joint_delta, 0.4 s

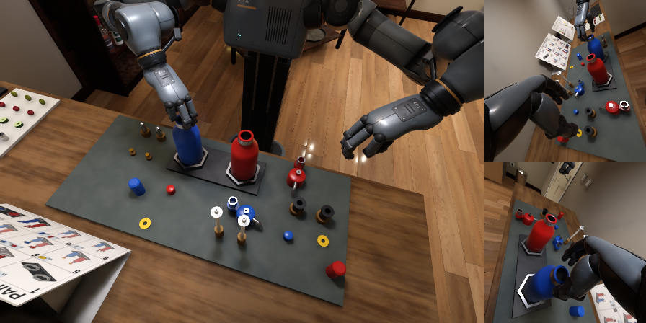R joints 42 67 -28 129 81 -72 10, 509 -120 227, 0 0 -100, 59 81 0, 54, tips 17 11 124, 27 82 125, 6 82 125, -13 41 66. L joints 34 71 0 105 103 -92 -24, 538 320 308, 1 -1 -100, -51 86 -1, 54, tips 17 -12 124, 27 -82 125, 6 -82 125, -13 -41 67. Torso joints 721. Base. Camera 910 147 704, -54 -13 -83, -28 96 4

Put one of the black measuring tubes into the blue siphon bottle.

R524502517495528477505501t500500500i500501500m500500500r500500500 L500500500500500500500499t500500500i500500500m500500500r500500499 B500500500
